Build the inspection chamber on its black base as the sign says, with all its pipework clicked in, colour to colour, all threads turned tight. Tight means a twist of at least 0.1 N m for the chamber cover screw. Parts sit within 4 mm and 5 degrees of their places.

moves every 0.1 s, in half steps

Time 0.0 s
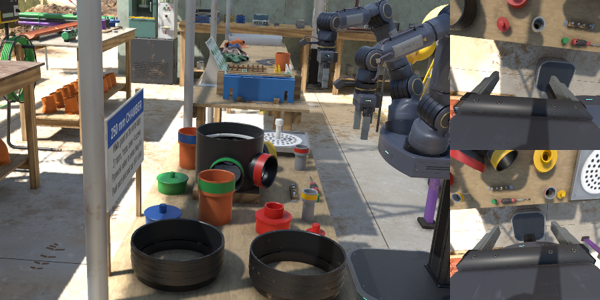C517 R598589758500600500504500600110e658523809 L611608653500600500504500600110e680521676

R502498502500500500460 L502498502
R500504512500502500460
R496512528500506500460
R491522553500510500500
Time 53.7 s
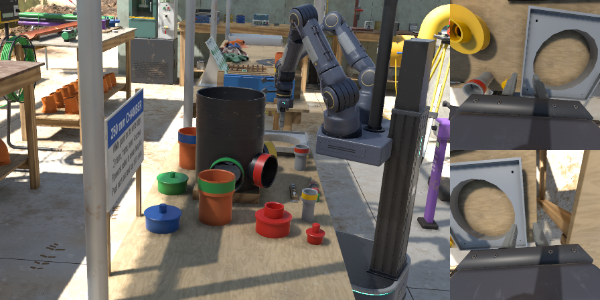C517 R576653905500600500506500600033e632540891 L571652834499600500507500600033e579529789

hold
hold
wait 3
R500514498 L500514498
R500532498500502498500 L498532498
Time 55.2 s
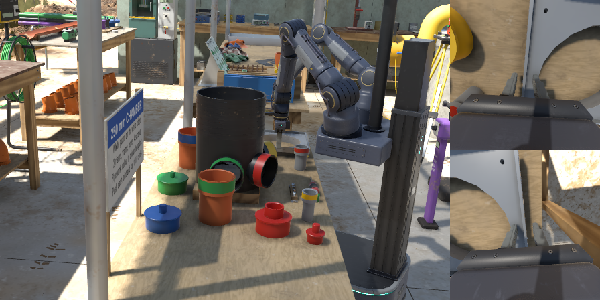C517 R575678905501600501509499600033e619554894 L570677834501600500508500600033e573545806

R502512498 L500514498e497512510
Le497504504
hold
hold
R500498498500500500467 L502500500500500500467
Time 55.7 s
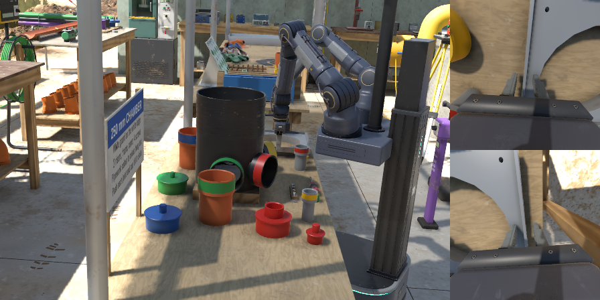C517 R575679905501600501509499600033e619555895 L569679834501600500508500600033e572546807

hold
hold
hold
hold
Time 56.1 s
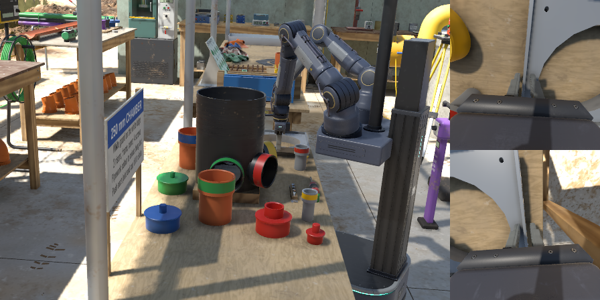C517 R575679905501600501509499600015e619555895 L570679834501600500508500600013e572546807

L500498498
hold
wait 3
R500482500 L502480498
R500460498 L500460498
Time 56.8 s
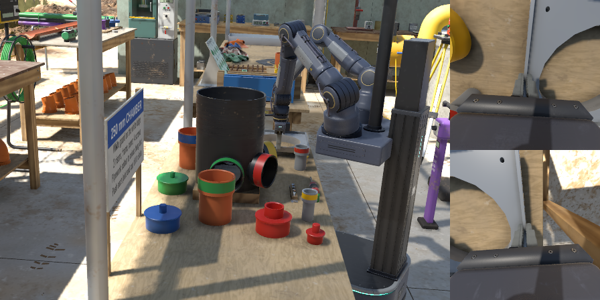C517 R575678905501600500509500600006e619555895 L570678834501600500508500600006e572546807

R503432496500502500500 L494432497502504500500
R503418492500506500500 L489418492502506500500
R502406488500510500500 L479406489502510500500
R502402484502512500500 L473400488500512500500
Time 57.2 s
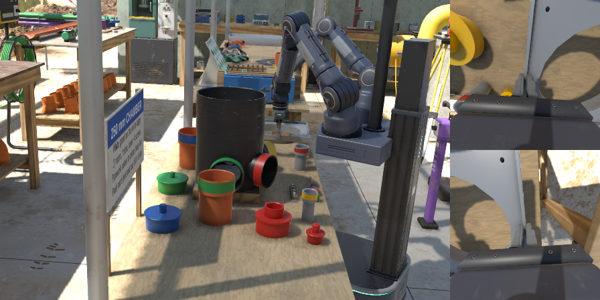C517 R575663903501600500512500599006e626545892 L567663833501600500512500599006e574536795

R502398482502514500500 L469396488500514500500
R504400482502514500500 L471400488502514500500e503466418
R504404482500514500500 L471404488502514500500
R502402482500514500500 L469402488502514500500
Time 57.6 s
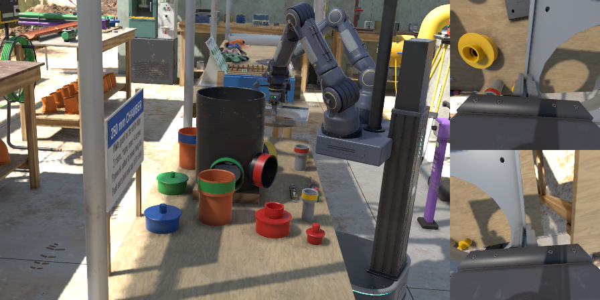C517 R576643900501600500522500598006e635534885 L561642831500600500522500598006e575528778

R503402480500514500500 L471402488502512500500
R503404480502514500500 L471402488502512500500
R503402480502514500500 L471402488500514500500
R501402478502514500500 L471402488500514500500
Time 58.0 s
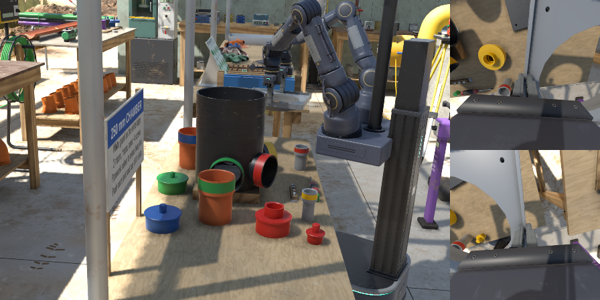C517 R576623896501600500531500595006e643527880 L555623828500600500531500595006e579523766

R501400478502514500500 L471400488500514500500
R501402476500514502500 L471400488500514500500
R501402476500514502500 L471400488502514500500
R501404476502514500500 L471404488502512500500
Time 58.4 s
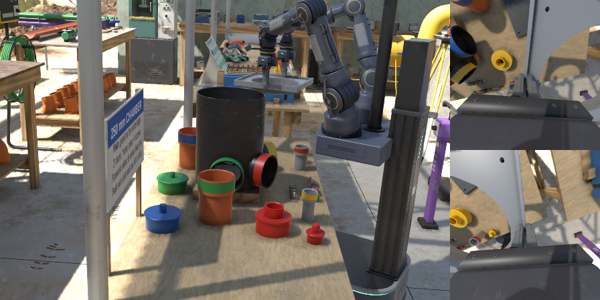C517 R577604891500600500540500592006e650523875 L548603826500600500540500592006e582521759

R499402476502514500500 L471402488502512500500
R500404474500514500500 L471402488500512500500
R502408474500514500500 L473406488500512500500
R501420476502512500500 L477420489500512498500
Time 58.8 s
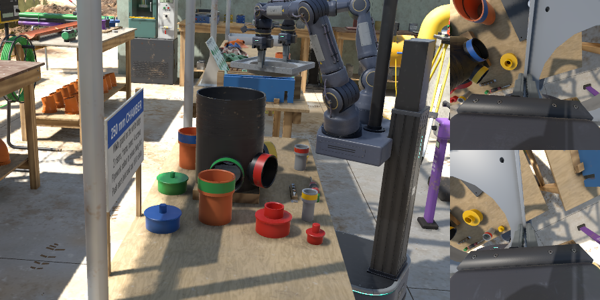C517 R576584886501600500549500587006e653520872 L542584824500600500548500587006e583520757

R501436482502508500500 L481436491502508500500
R500454488502506502500 L489454494500506500500
R501476494 L496476497
L500490498
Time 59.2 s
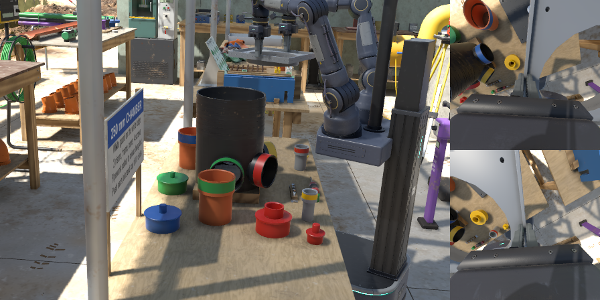C517 R576574883500600500553500585006e654520870 L539574823500600500553500585006e583521758

hold
hold
hold
B499506505
B498516515
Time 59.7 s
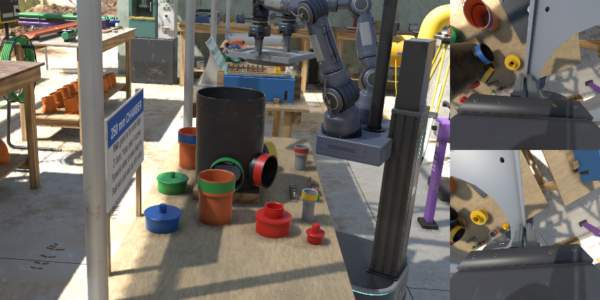C517 R576574883500600500552500585006e653520870 L539574822500600500552500585006e583521757

B496529527
B494540538
B491551548
B489558554
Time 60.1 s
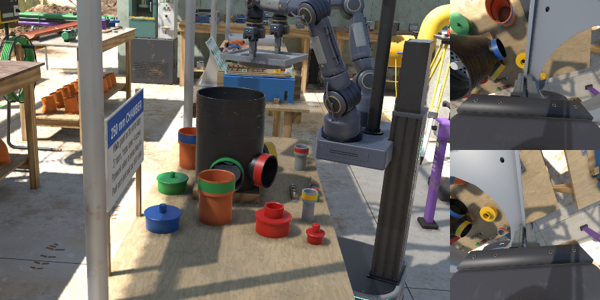C517 R561575860500600500543500590006e639520855 L531574796500600500543500590006e581521735

B488563560
B488566563
B487568566
B487567564
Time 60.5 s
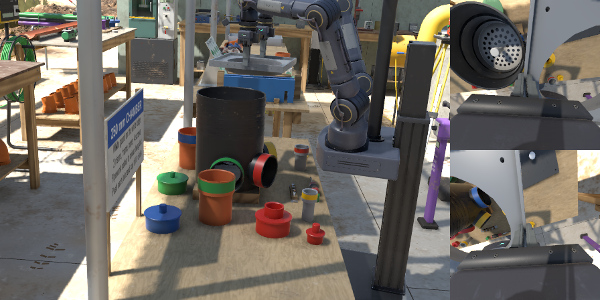C517 R542575816500600500527500596006e620520825 L523574748500600500527500596006e583521697

B488564561
R504496501502502502500 B490558554
B491551549
R502498502 B493540539
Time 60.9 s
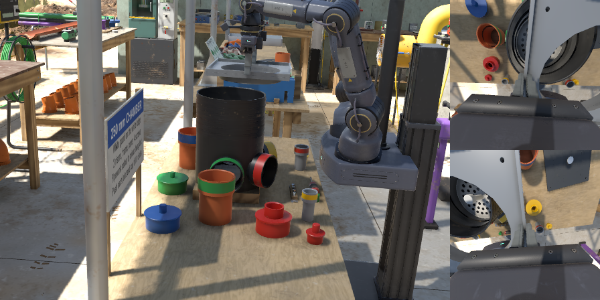C517 R531574773500600500511500599006e607520796 L523574703500600500511500599006e591521663

B495530529
B498519517
hold
hold
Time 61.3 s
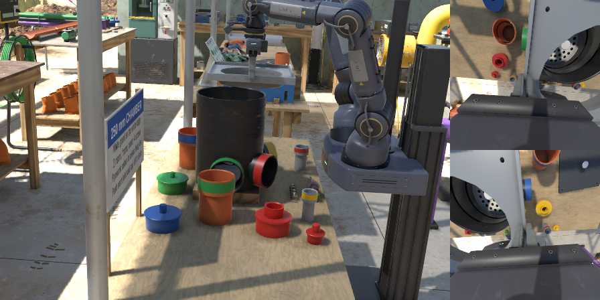C517 R529574758500600500505500600006e603520785 L525574687499600500505500600006e595521652

hold
hold
hold
hold
